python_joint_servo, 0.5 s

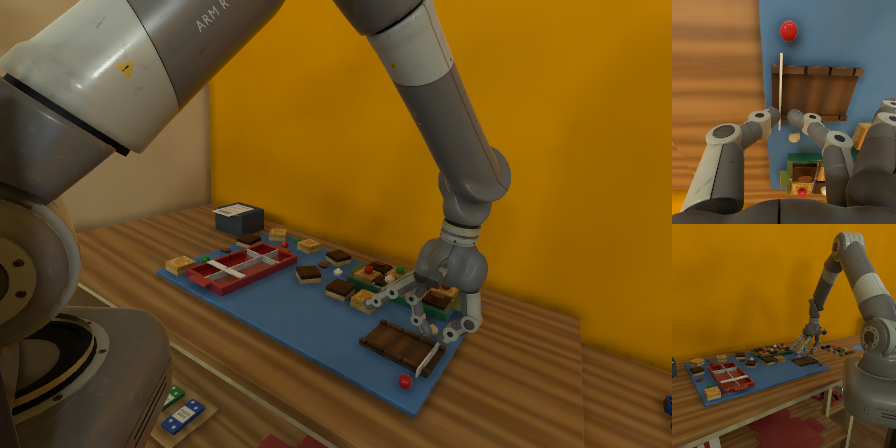R joints 56 37 -7 100 -5 52 -131, 336 -485 68, 2 3 -100, 65 76 4, 9, tips 0 -17 176, 30 123 159, 0 15 178, -30 124 157. Torso joints 710. Base. Camera -200 -232 437, 94 -10 -32, -8 -99 9
arm.servo_j([0.978, 0.643, -0.118, 1.741, -0.092, 0.912, -2.281])
arm.gripper.move(0.009)
arm.move_thumb(0.000, -0.017, 0.176)
arm.move_index(0.030, 0.123, 0.159)
arm.move_middle(0.000, 0.015, 0.178)
arm.move_ring(-0.030, 0.124, 0.157)
torso.move(0.710)
base.move(0.000, 0.000, 0.000)

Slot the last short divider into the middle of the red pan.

arm.servo_j([0.989, 0.660, -0.113, 1.734, -0.086, 0.895, -2.294])
arm.move_index(0.030, 0.125, 0.157)
arm.move_ring(-0.030, 0.125, 0.157)
